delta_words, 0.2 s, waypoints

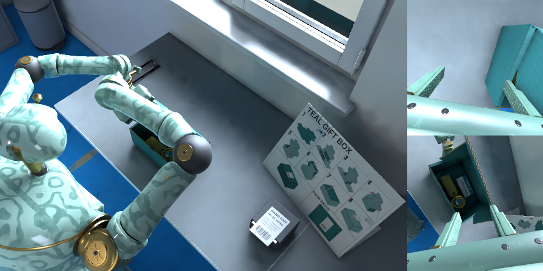R -174 945 742, 33 87 36, 73 -48 49, 54. L -282 1160 929, 9 99 -12, 70 -15 -70, 110. Base. Camera 1261, 0 82 57, 100 0 0

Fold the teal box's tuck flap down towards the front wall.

R right 12 up 9 away 37 tipnear 5 ccw 7 tipright 3 L left 1 down 7 tipaway 1 open 1 B500500500
